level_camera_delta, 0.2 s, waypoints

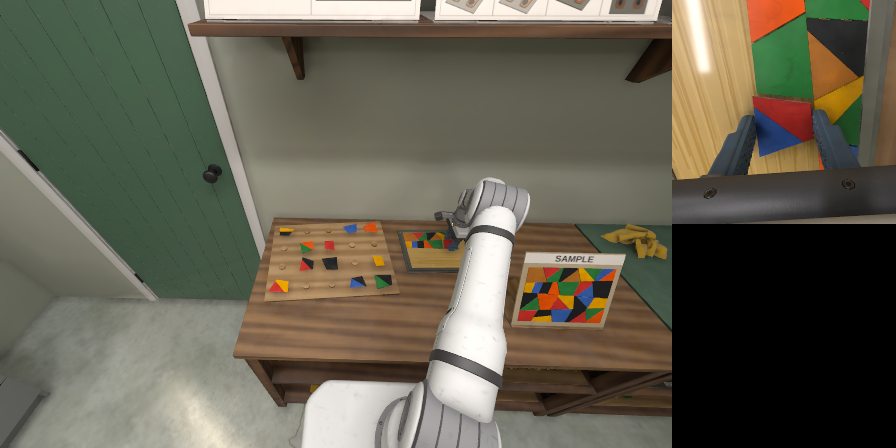R 455 767 683, 0 100 6, 0 -6 100, 49. Base. Camera 1568, 0 70 72, 100 0 0

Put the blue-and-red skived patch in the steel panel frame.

R500502501500499499505 B500500500
